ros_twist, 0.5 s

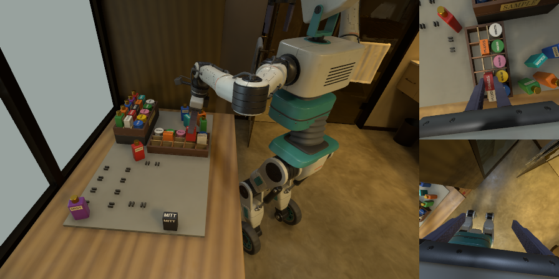R 362 -87 442, 0 0 -100, 0 -100 0, 128. L 207 488 118, 9 12 -99, 81 -59 0, 24. Base. Camera -470 880 664, 64 -47 -61, -55 -83 6

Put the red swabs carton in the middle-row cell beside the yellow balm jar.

right_twist: {linear: {x: 0.000, y: 0.000, z: 0.000}, angular: {x: 0.00, y: 0.00, z: 0.00}}
right_gripper: {position: 0.128}
left_twist: {linear: {x: 0.001, y: -0.001, z: -0.038}, angular: {x: 0.00, y: 0.00, z: 0.00}}
left_gripper: {position: 0.022}
cmd_vel: {linear: {x: 0.000, y: 0.000}, angular: {z: 0.000}}
